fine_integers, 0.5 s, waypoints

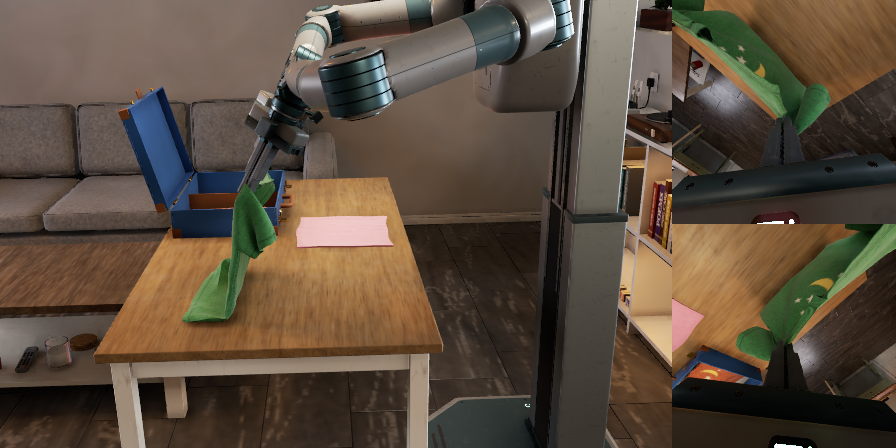R 642 -92 285, 48 0 -88, 69 62 38, 3. L 640 154 286, 48 0 -88, -69 61 -38, 3. Base. Camera 472 1636 701, -1 -95 -32, -100 2 -2
64216,-9155,28467,11684,24095,3026,257,63995,15450,28639,-11752,24006,-3004,257,0,0,0

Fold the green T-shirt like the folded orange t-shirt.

57330,-9164,23196,11479,23722,3196,4,57113,15416,23380,-11574,23661,-3104,0,41,17,3
